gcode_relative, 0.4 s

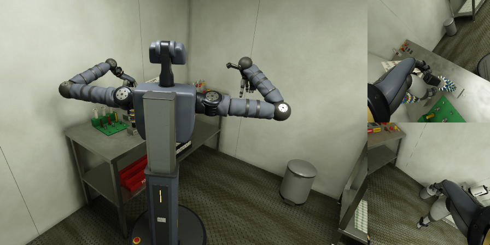R 331 -430 1179, 0 0 -100, 87 -50 0, 96, tips 15 -12 123, 21 106 124, 4 106 125, -13 107 122, -28 104 102. L 409 319 1114, 0 1 -100, -58 82 1, 43, tips 15 -18 124, 24 -76 126, 6 -76 125, -10 -40 66, -22 -39 59. Base. Camera -953 -188 1613, 88 9 -46, 11 -99 2

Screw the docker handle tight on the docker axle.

T2 G91 G1 X0.3 Y-0.7 Z1.1 A-0.4 B-0.4 C20.0 S42.6
